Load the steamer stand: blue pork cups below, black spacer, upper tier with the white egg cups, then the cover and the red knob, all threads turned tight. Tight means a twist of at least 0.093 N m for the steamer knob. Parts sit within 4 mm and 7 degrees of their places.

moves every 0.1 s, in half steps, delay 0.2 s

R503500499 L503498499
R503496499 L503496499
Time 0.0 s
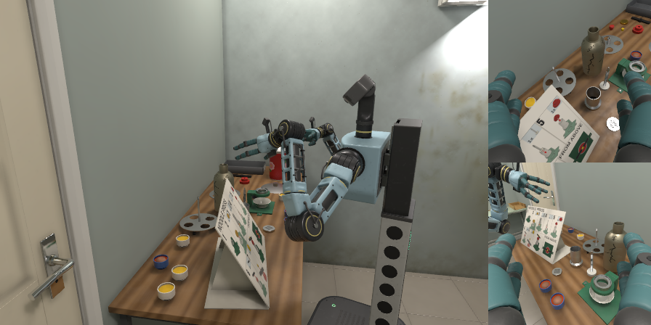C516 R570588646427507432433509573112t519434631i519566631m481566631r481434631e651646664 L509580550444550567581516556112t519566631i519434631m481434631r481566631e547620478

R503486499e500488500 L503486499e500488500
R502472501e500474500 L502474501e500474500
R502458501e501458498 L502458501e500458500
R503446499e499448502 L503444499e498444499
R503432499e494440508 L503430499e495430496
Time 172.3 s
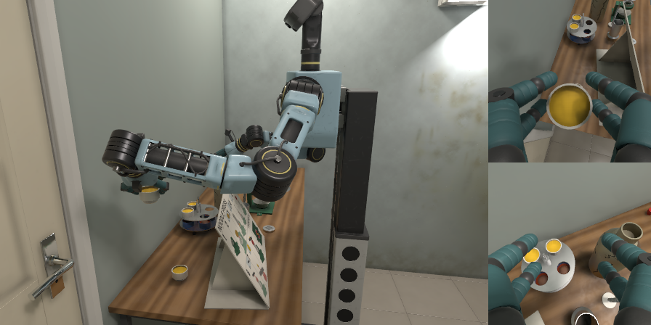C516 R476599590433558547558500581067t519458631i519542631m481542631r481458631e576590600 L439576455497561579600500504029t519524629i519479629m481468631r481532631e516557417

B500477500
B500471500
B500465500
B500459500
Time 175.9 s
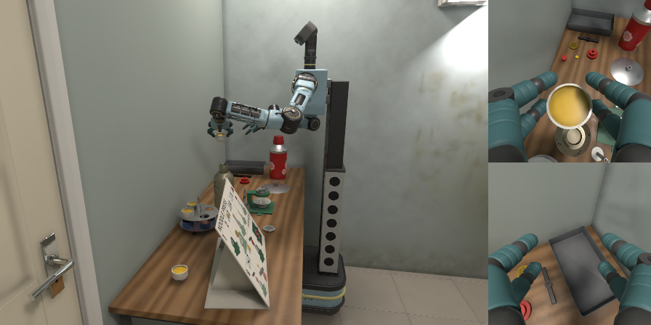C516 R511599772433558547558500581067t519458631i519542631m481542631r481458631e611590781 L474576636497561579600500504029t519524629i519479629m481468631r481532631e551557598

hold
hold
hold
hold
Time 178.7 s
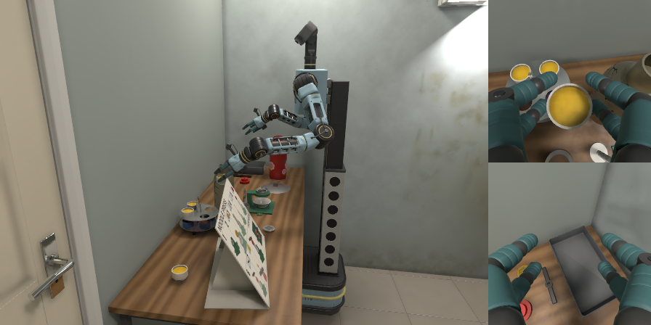C516 R511599771433558547558500581067t519458631i519542631m481542631r481458631e611590781 L475620598424562522528500596029t519524629i519479629m481468631r481532631e589579614

L493560495499454502500
L494552500500462500500
L493540501500468500500
L495526502
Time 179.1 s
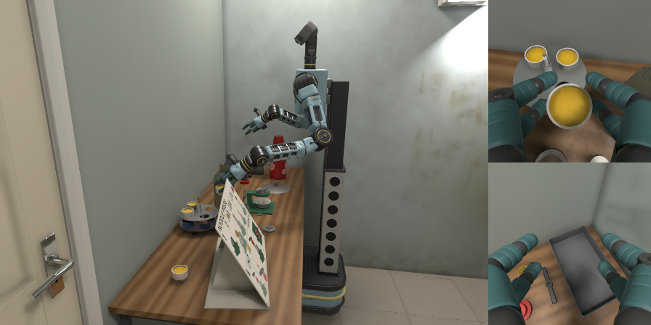C516 R511599771433558547558500581067t519458631i519542631m481542631r481458631e611590781 L474630595421561501501500600029t519524629i519479629m481468631r481532631e588585623

hold
hold
hold
hold
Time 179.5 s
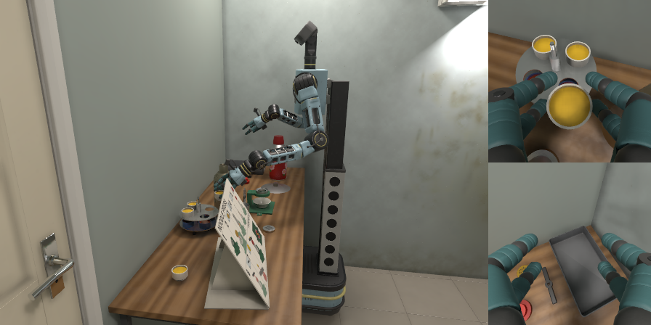C516 R511599771433558547558500581067t519458631i519542631m481542631r481458631e611590781 L473635595421561493490500600029t519524629i519479629m481468631r481532631e586587628

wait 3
L502496501
hold
L502496501500498500500
hold
L502498501
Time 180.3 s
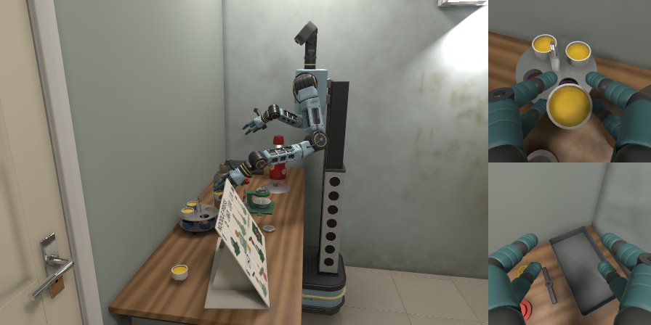C516 R511599771433558547558500581067t519458631i519542631m481542631r481458631e611590781 L473635595421561492490500600029t519524629i519479629m481468631r481532631e586587628

hold
L498498499
L481502499
L460508496
L442516493
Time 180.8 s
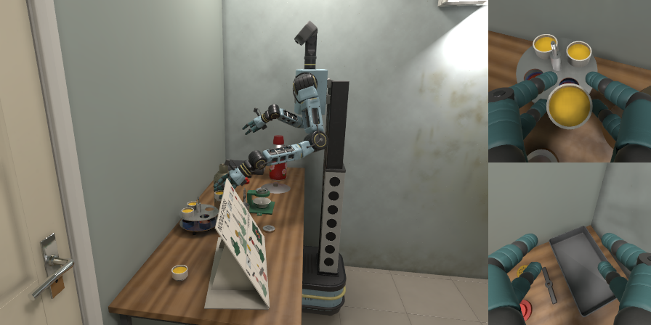C516 R511599771433558547558500581067t519458631i519542631m481542631r481458631e611590781 L473635595421561492490500599029t519524629i519479629m481468631r481532631e585587628

L436522493
L446528495
L462532497
L481534499
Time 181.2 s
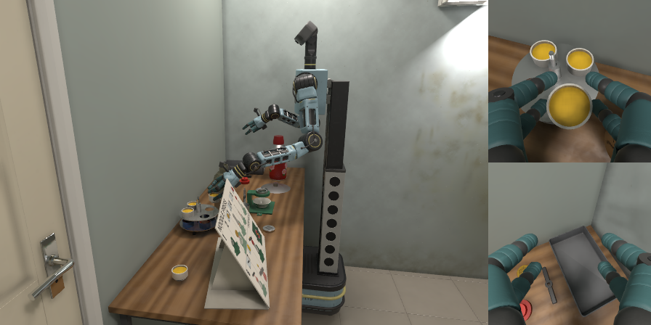C516 R511599771433558547558500581067t519458631i519542631m481542631r481458631e611590781 L464638593421561492490500599029t519524629i519479629m481468631r481532631e575588627

L494530500
L502520501
hold
L502502501
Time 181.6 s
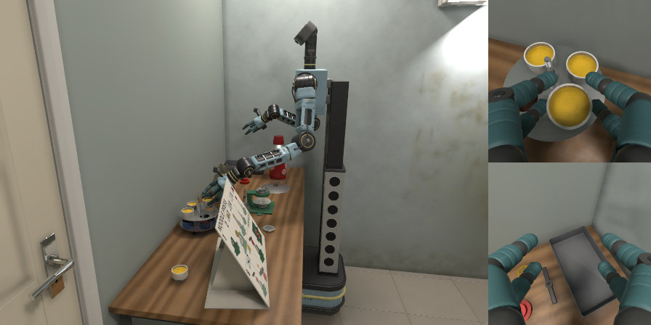C516 R511599771433558547558500581067t519458631i519542631m481542631r481458631e611590781 L460643593421561492490500599029t519524629i519479629m481468631r481532631e571587626

hold
hold
hold
L504502502
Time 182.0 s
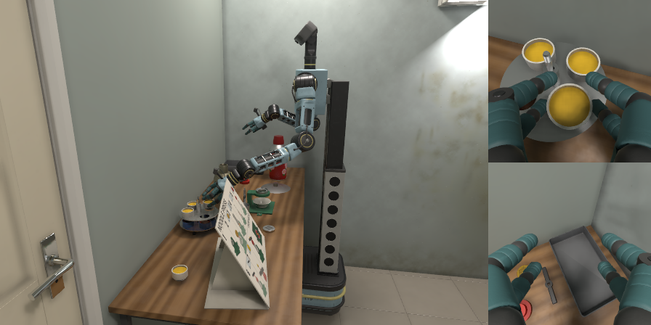C516 R511599771433558547558500581067t519458631i519542631m481542631r481458631e611590781 L460644593421561492490500599029t519524629i519479629m481468631r481532631e570587626

L503506503
L503508503
L503510503
hold
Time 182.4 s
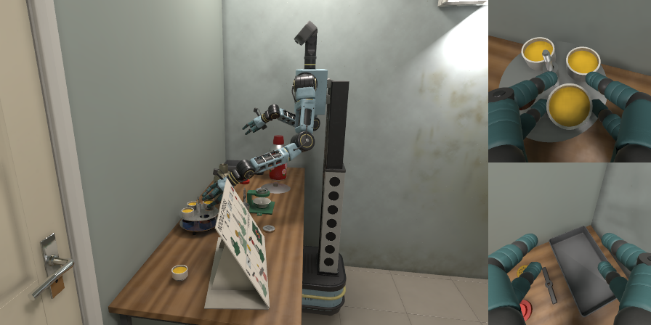C516 R511599771433558547558500581067t519458631i519542631m481542631r481458631e611590781 L460645593421561492490500599029t519524629i519479629m481468631r481532631e570587626

hold
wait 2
L502500501
L502504501
L502506501
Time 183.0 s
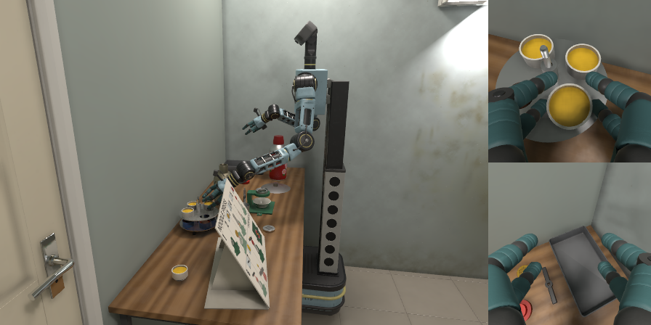C516 R511599771433558547558500581067t519458631i519542631m481542631r481458631e611590781 L460646593421561492490500599029t519524629i519479629m481468631r481532631e570587626

L502506501i500499500r500488498
Lt500504501i500495501m500507499r500493499
Lt500512502i500486502m500497500r500503500
Lt500517502i500480502m500491500r500509500
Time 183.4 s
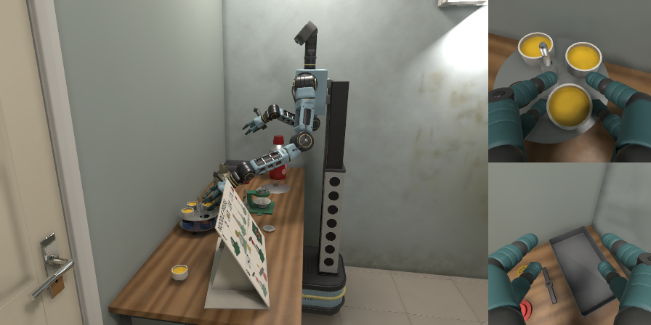C516 R511599771433558547558500581067t519458631i519542631m481542631r481458631e611590781 L460648593421561492490500599030t519525629i519478629m481468631r481532631e569587626

L504498502m500490500r500510500
hold
Li500495500m500496500r500504500
hold
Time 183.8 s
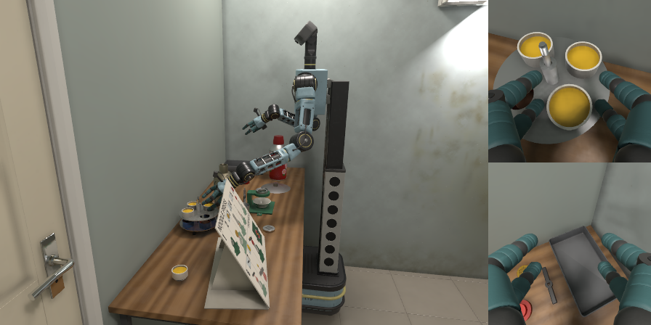C516 R511599771433558547558500581067t519458631i519542631m481542631r481458631e611590781 L460648593421561492490500599065t519541631i519460631m481459631r481541631e569587626

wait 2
L504476500498502499500
L507452494499506497500e520494483
L518426484500516494500e532480455
L527410477500528489500
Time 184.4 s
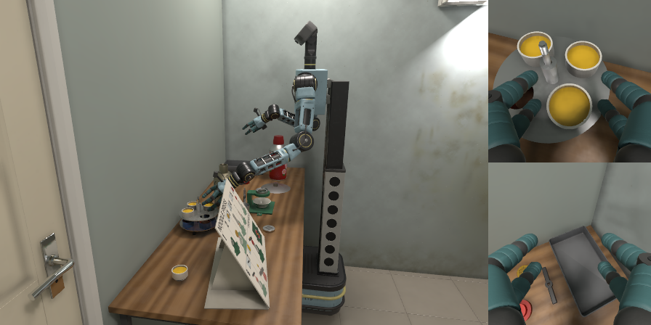C516 R511599771433558547558500581067t519458631i519542631m481542631r481458631e611590781 L460646593422561492490500600067t519542631i519458631m481458631r481542631e570587626

L533400483501538487500
L531390498499544487500
L526380520499548487500
L521374539498548488500
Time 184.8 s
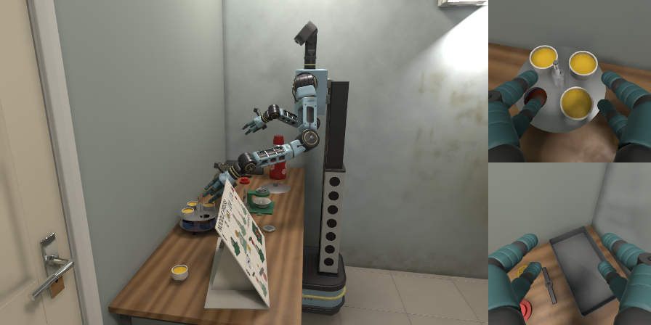C516 R511599771433558547558500581067t519458631i519542631m481542631r481458631e611590781 L464633590425566503504500600067t519542631i519458631m481458631r481542631e576581615

L516370554498548490500
L510370565498548490500
L507372570498548490500
L506374570498548490500
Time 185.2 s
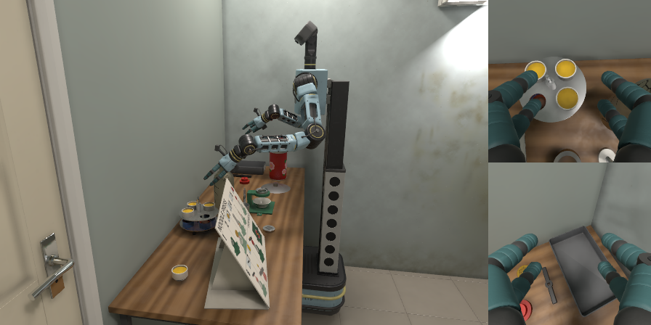C516 R511599771433558547558500581067t519458631i519542631m481542631r481458631e611590781 L467613596432571520529501596068t519542631i519458631m481458631r481542631e578574606

L504376567497548492500
L502376562495548491500
L502378557495548491500
L504380552495548491500e443432459
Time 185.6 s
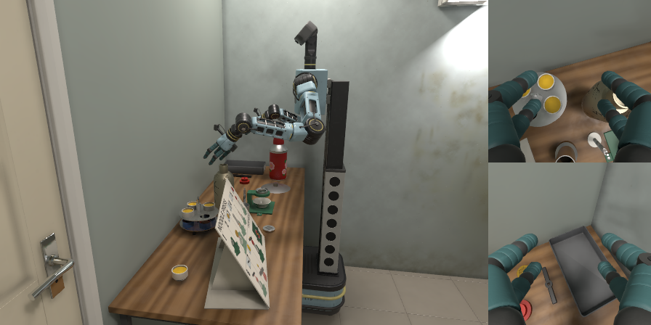C516 R511599771433558547558500581067t519458631i519542631m481542631r481458631e611590781 L468594607443574535553501585068t519542631i519458631m481458631r481542631e573566599

L506394544496542494500e451436467
L507412535497532497500
L505442524499520497500
hold
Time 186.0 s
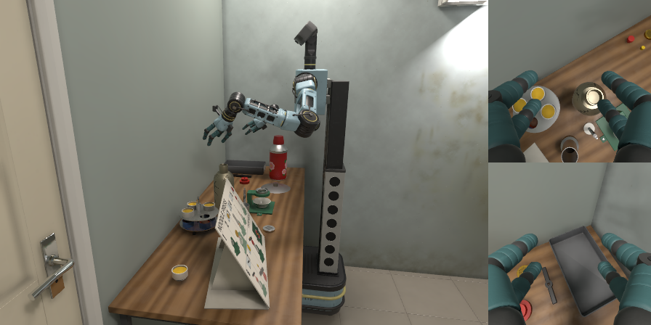C516 R511599771433558547558500581067t519458631i519542631m481542631r481458631e611590781 L469576615456578545572501569068t519542631i519458631m481458631r481542631e565556593

hold
hold
hold
hold
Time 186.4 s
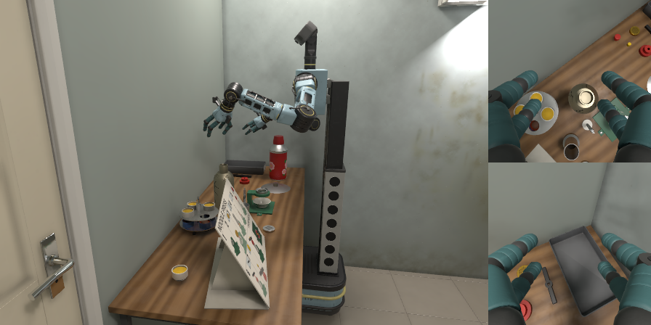C516 R511599771433558547558500581067t519458631i519542631m481542631r481458631e611590781 L469571617460579547576500565068t519542631i519458631m481458631r481542631e563554592

B499503499
B498507498
B497512497
B496517496
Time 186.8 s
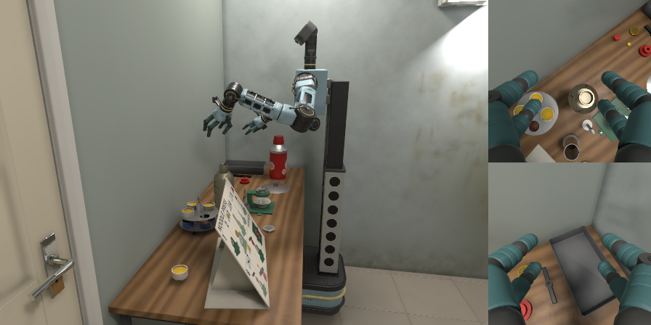C516 R511599771434558547558500581067t519458631i519542631m481542631r481458631e611590779 L469570617460579547576500564068t519542631i519458631m481458631r481542631e563554591

B494522495
B493527494
B492531492
B491536491
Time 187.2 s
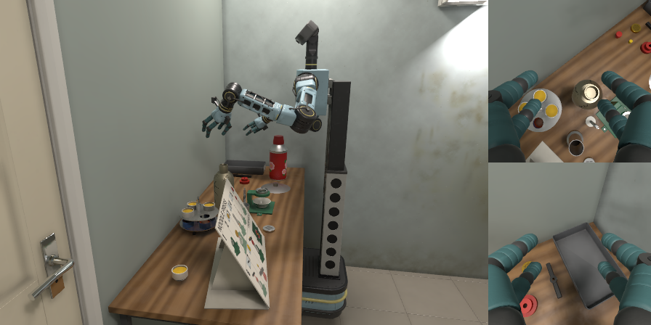C516 R513599763434558548559500580067t519458631i519542631m481542631r481458631e613590771 L468571610461579548577500563068t519542631i519458631m481458631r481542631e562554583

B489540490
L503498499 B488544489
B487548488
B487552487
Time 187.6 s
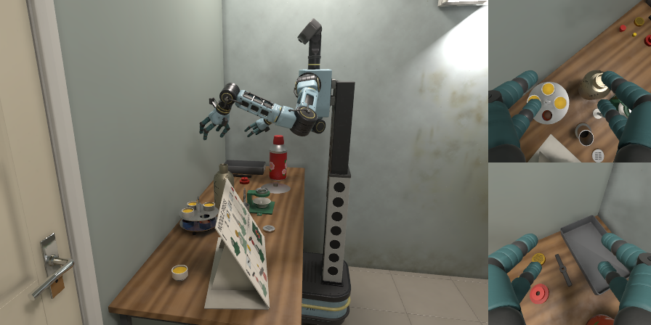C516 R515599749436558550562500579067t519458631i519542631m481542631r481458631e616590754 L467571597462579549579500561068t519542631i519458631m481458631r481542631e559554568

B486555486
B485558486
B484560485
B484562485
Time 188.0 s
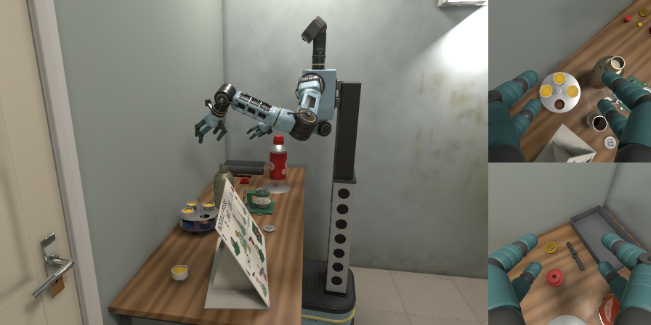C516 R518599729438558553565500576067t519458631i519542631m481542631r481458631e619590731 L464571579464579550581500558068t519542631i519458631m481458631r481542631e555554547

B484564484
B484566484
B483567483
B483568483
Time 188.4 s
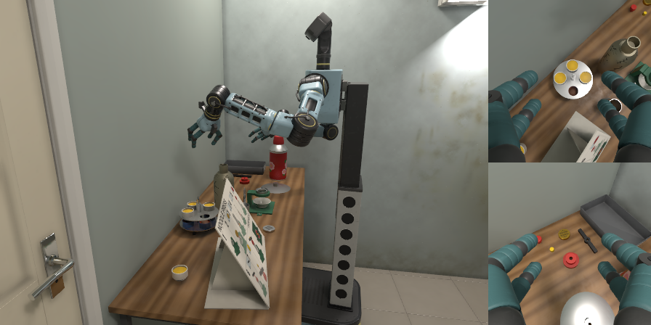C516 R521599706440558555568500573067t519458631i519542631m481542631r481458631e621590703 L460570559466579552584500554068t519542631i519458631m481458631r481542631e549554522

B483569483
B483568483
B483567483
B483567483
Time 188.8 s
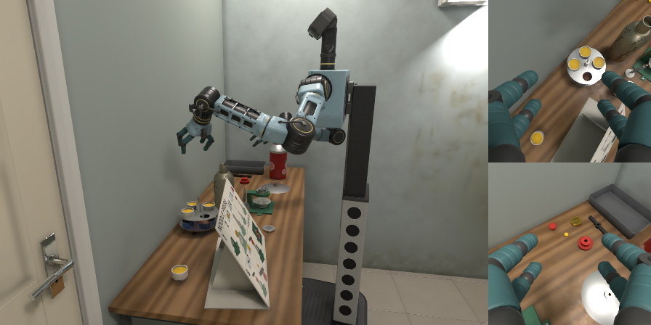C516 R522599681443558558571500570067t519458631i519542631m481542631r481458631e622590674 L454571537469579553586500550068t519542631i519458631m481458631r481542631e542554497

B483566484
B483564484
B484562485
B485560485
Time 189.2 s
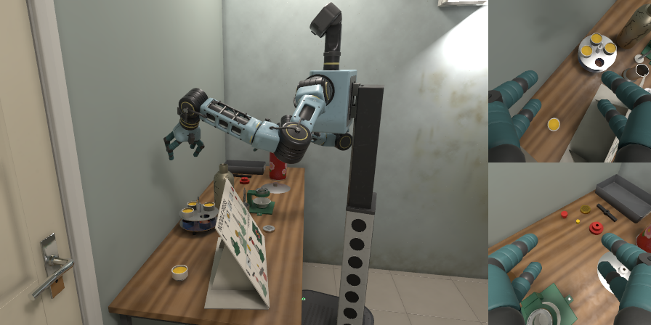C516 R522599657446558561575500567067t519458631i519542631m481542631r481458631e622590645 L448571516471579555589500546068t519542631i519458631m481458631r481542631e534554472

B485557486
B486554487
B487550488
B488547488
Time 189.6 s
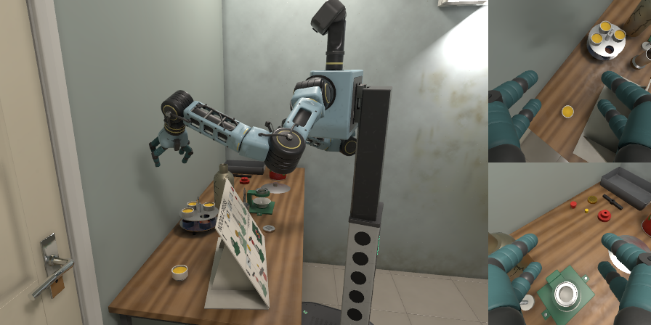C516 R522599636448558563577500563067t519458631i519542631m481542631r481458631e621590620 L441571498474579556590500543068t519542631i519458631m481458631r481542631e525554451

B489543489
B490539490
B491535491
B492531492
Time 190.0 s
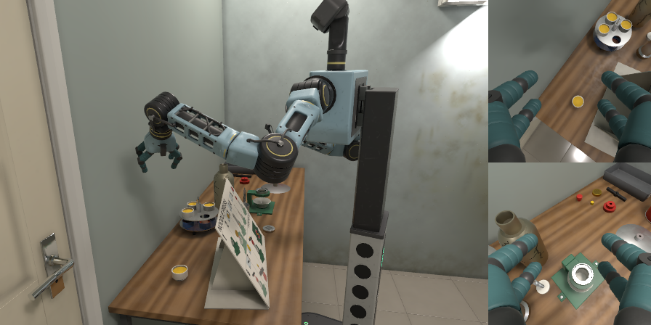C516 R521599620450558565579500561067t519458631i519542631m481542631r481458631e619590601 L436571485475579557592500540068t519542631i519458631m481458631r481542631e519554435

B493526494
B495520495
B496515496
B497511497
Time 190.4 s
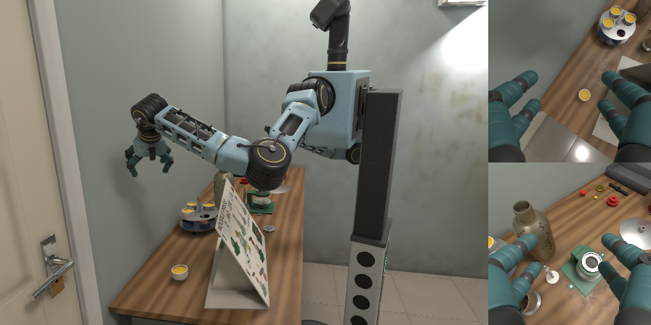C516 R520599610451558566580500559067t519458631i519542631m481542631r481458631e618590589 L432571477477579557593500538068t519542631i519458631m481458631r481542631e514554425

hold
hold
hold
hold
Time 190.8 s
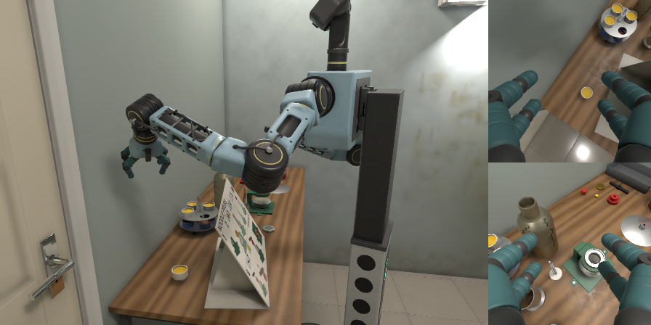C516 R520599608452558566581500559067t519458631i519542631m481542631r481458631e618590586 L432571475477579557593500537068t519542631i519458631m481458631r481542631e513554422

hold
hold
L495518511496508498500
L488540523493518497500
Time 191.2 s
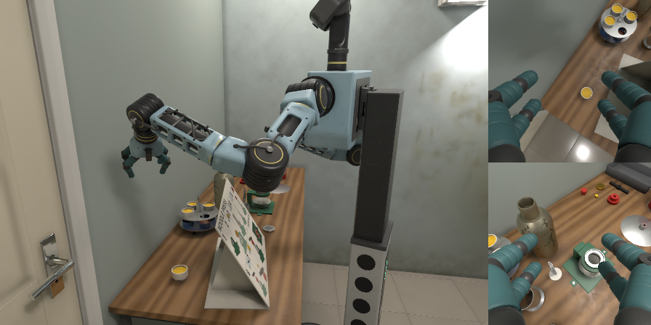C516 R520599608452558566581500559067t519458631i519542631m481542631r481458631e618590586 L432571475477579557593500537068t519542631i519458631m481458631r481542631e513554423

L484568539488530497500
L481586544486538496500
L483592541487544499500
L488594534487548499500
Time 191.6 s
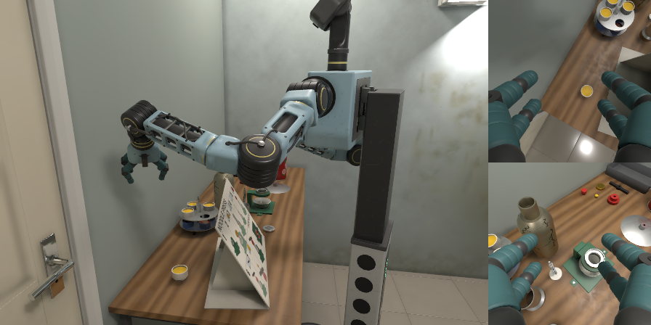C516 R520599608452558566581500559067t519458631i519542631m481542631r481458631e618590586 L429580480486582556597500525068t519542631i519458631m481458631r481542631e507551424

L502602527489550500500
L515616526488550502500
L529628523490548502500
L538636523490546502500
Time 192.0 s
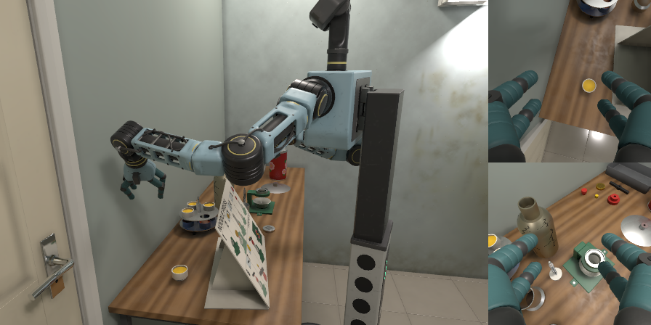C516 R519599608452558566581500559067t519458631i519542631m481542631r481458631e618590586 L428596485501585552600500498068t519542631i519458631m481458631r481542631e500554432

L543638520490544502500
L548640520490540502500
L551638519492538503500
L552638520492536503500
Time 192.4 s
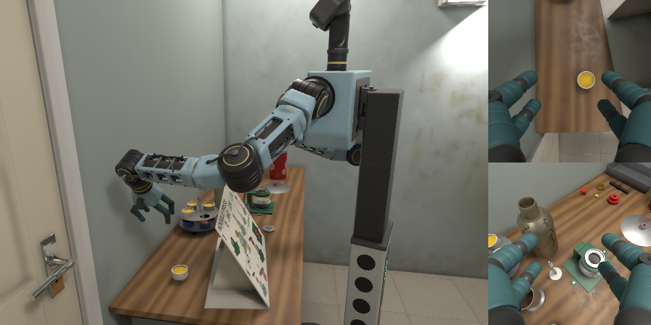C516 R520599608452558566581500559067t519458631i519542631m481542631r481458631e618590586 L435619488513588546596500473068t519542631i519458631m481458631r481542631e500561439

L553634518492536503500
L551628517494534504500
L546610515494528504500
L538588514495522502500
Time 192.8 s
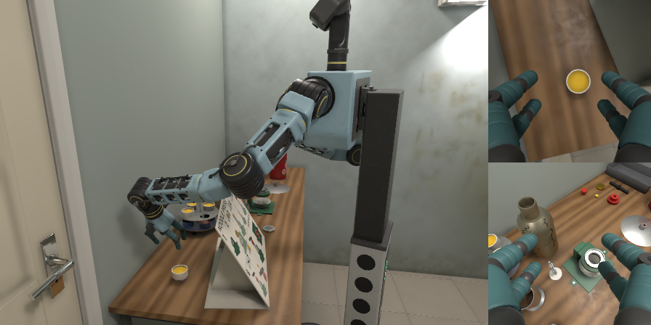C516 R520599608452558566581500559067t519458631i519542631m481542631r481458631e618590586 L443641491521589540589500454068t519542631i519458631m481458631r481542631e501568446

L525556508497514503500
hold
hold
hold
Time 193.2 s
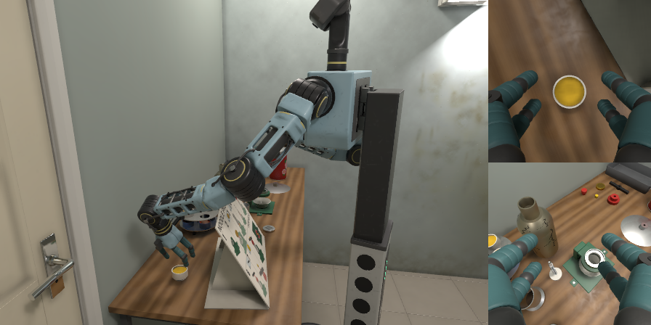C516 R520599608452558566581500559067t519458631i519542631m481542631r481458631e618590586 L447653492523590536584500445068t519542631i519458631m481458631r481542631e501571451

hold
L506514507498500499500
L508528512
L511544515
L510548513
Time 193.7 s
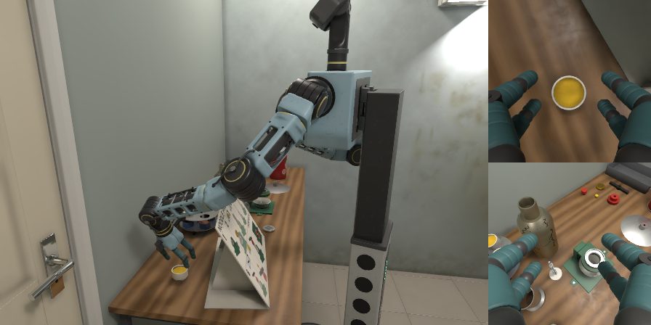C516 R520599608452558566581500559067t519458631i519542631m481542631r481458631e618590586 L448654492523591535584500445068t519542631i519458631m481458631r481542631e501572452

L506544507
L503536503t500495500i500506500m500506500r500494500
L504524502t500489500i500512500m500512500r500488500
Lt500488500i500512500m500512500r500488500
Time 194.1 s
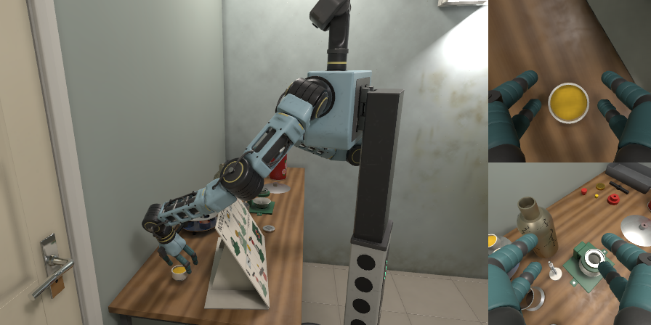C516 R520599608452558566581500559067t519458631i519542631m481542631r481458631e618590586 L449662494524590535583500445067t519542631i519458631m481458631r481542631e500574459

L504504502t500489500i500511500m500512500r500488500
Lt500498499i500504499m500504499r500496499
Lt500497499i500507499m500509499r500491499
Lt500496498i500510497m500513497r500487497
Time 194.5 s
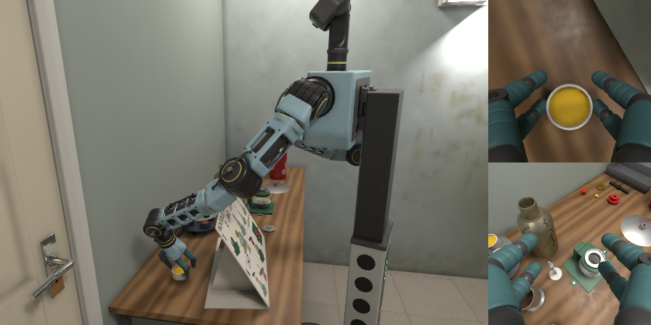C516 R520599608452558566581500559067t519458631i519542631m481542631r481458631e618590586 L449664494523591535583500445042t519528631i519471631m481468631r481532631e499574460

Li500509498
hold
Li500502500
hold
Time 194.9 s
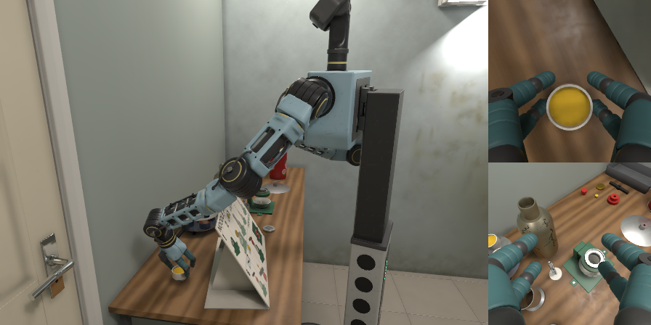C516 R520599608452558566581500559067t519458631i519542631m481542631r481458631e618590586 L449664494523591535583500445029t519525629i519479629m481468631r481532631e499574460

hold
L499474497
L495446496500498500500
L488408488500496500500
L479384483500492500500
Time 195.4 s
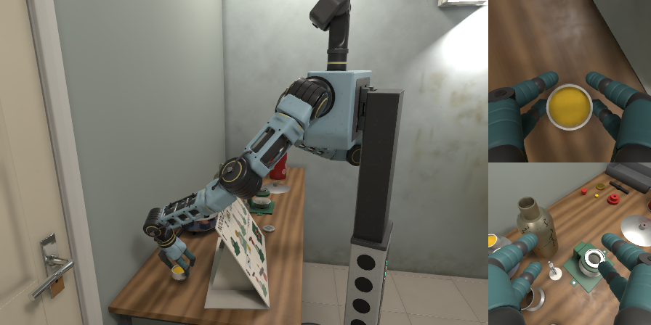C516 R519599608452558566581500559067t519458631i519542631m481542631r481458631e618590586 L448662494523591535584500445028t519524629i519480629m481468631r481532631e500574458

L473366476500490500500
L470360474500490500500e493452434
L469356472500488500500
L468356473500488500500
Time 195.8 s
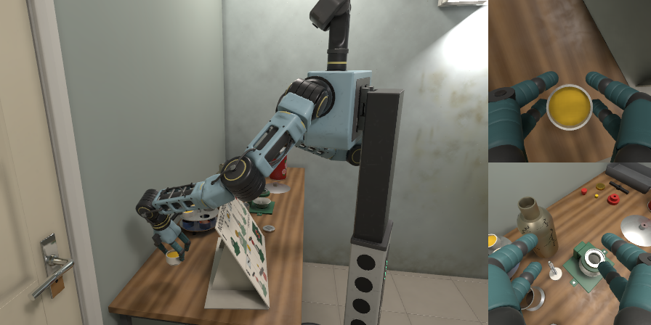C516 R520599608452558566581500559067t519458631i519542631m481542631r481458631e618590586 L444642491521591536586500449028t519524629i519480629m481468631r481532631e501569446

L470354472503486499500
L472354473503486499500
L474352474501486498500
L478352475500484500500
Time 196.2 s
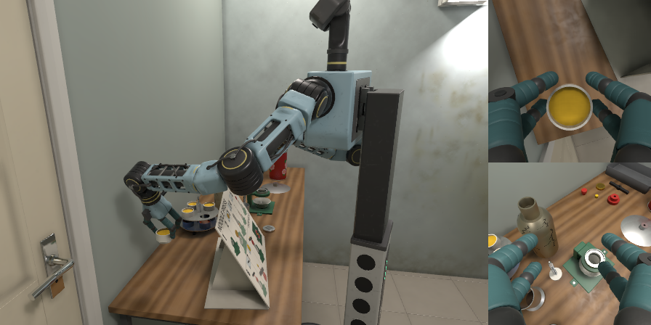C516 R519599608452558566581500559067t519458631i519542631m481542631r481458631e618591586 L439620486519591537590500456028t519524629i519480629m481468631r481532631e500560438

L486352477500482500500
L496354479500478500500
L516368487500476500500
L539388495502472501500
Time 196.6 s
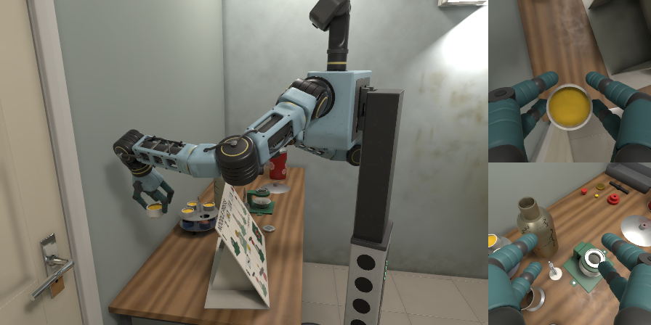C516 R519599608452558566581500559067t519458631i519542631m481542631r481458631e618591586 L435596482515591539594500465028t519524629i519480629m481468631r481532631e498552433

L570424510503468499500
L597460523501468498500e569480440
L615494531501468498500
L619514531501468498500
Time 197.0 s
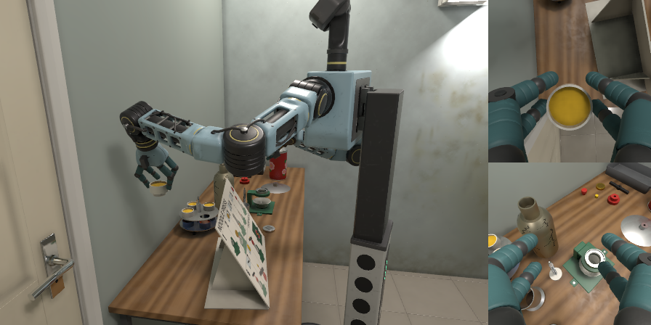C516 R520599608452558566581500559067t519458631i519542631m481542631r481458631e618590586 L443582483507591541598501481028t519524629i519480629m481468631r481532631e505545423

L608520517501468498500
L589516505500470500500
L560508497500480500500
L534504497
